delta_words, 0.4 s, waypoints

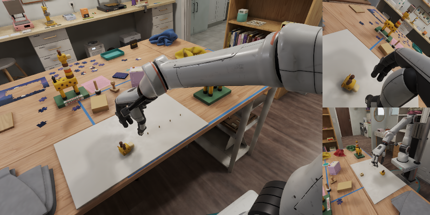R -137 483 501, -3 100 3, -73 -4 69, 50, tips 21 31 177, 34 102 178, 9 102 178, -14 57 93, -31 55 84. Base. Camera 586, -4 63 78, 100 7 0

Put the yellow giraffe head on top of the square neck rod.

R left 39 down 22 near 32 ccw 1 tipleft 1 open 1t500499501i499501500m500500500r500500500l500500500 B500500500
